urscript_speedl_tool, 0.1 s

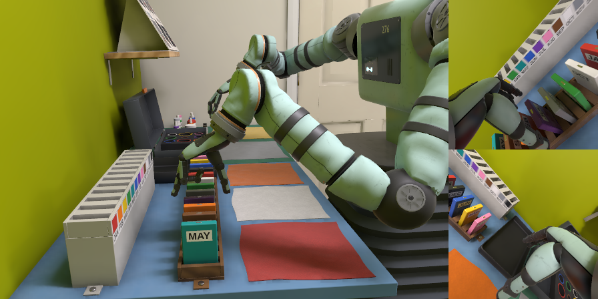R 10 166 1047, 0 100 0, -100 0 -5, 81, tips 13 -10 103, 18 89 104, 3 90 105. L -52 239 639, -1 100 0, 100 1 6, 58, tips 13 9 103, 13 -86 105, 5 -37 63. Base. Camera 345, -1 25 97, 100 3 0

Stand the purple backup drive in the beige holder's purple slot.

speedl(in_tool([0.000, 0.000, 0.000, 0.00, 0.00, 0.00]), a=5) # right
rq_move(0) # right
set_thumb([0.000, 0.000, 0.000]) # right
set_index([0.000, 0.000, 0.000]) # right
set_middle([0.000, 0.000, 0.000]) # right
speedl(in_tool([-0.003, -0.006, 0.053, -0.01, -0.01, -0.08]), a=5) # left
rq_move(88) # left
set_thumb([0.000, -0.011, 0.001]) # left
set_index([-0.003, 0.017, 0.005]) # left
set_middle([0.000, 0.000, 0.000]) # left
set_base([0.000, 0.000, 0.00])
